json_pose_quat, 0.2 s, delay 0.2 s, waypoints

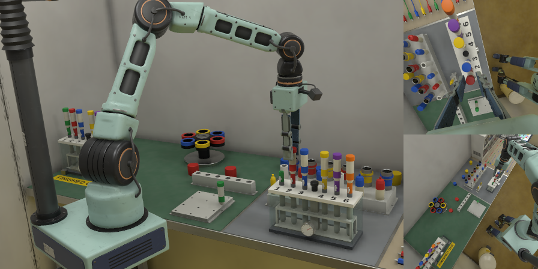R 500 -153 1102, 0 0 -100, -96 -27 0, 32. Base. Camera -589 -1055 1640, 62 72 -32, 74 -67 -7
{"arm": {"position": [0.500, -0.153, 1.102], "rotation": [0.001, -0.796, 0.606, -0.001], "gripper": 0.032}, "base": [0.000, 0.000, 0.000]}

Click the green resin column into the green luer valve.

{"arm": {"position": [0.500, -0.153, 1.142], "rotation": [-0.004, -0.796, 0.606, 0.004]}}
